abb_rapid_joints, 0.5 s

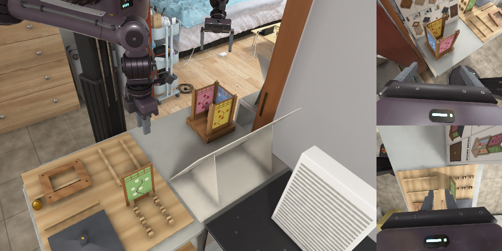R joints 127 67 -136 110 -74 8 65, 433 -358 252, 1 0 -100, 90 -44 1, 28. L joints 103 89 -115 130 -44 9 67, 410 200 267, 29 -58 -76, -90 -44 0, 110. Torso joints 879. Base. Camera 826 -838 814, -34 66 -67, 87 49 4
T_ROB_R: MoveAbsJ [126.5,66.9,-135.5,109.7,-74.1,8.4,64.8], vmax, fine, tool0;
T_ROB_R: g_MoveTo 28.2;
T_ROB_L: MoveAbsJ [102.6,89.3,-114.6,129.8,-43.7,8.9,66.6], vmax, fine, tool0;
T_ROB_L: g_MoveTo 110.0;
Set_torso [879.0];
Set_base [0.0,0.0,0.0];

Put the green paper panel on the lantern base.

T_ROB_R: MoveAbsJ [113.6,69.4,-130.6,92.6,-70.2,6.4,47.9], vmax, fine, tool0;
T_ROB_L: MoveAbsJ [102.5,89.4,-114.7,129.9,-43.7,8.8,66.5], vmax, fine, tool0;
Set_base [0.1,0.0,0.0];
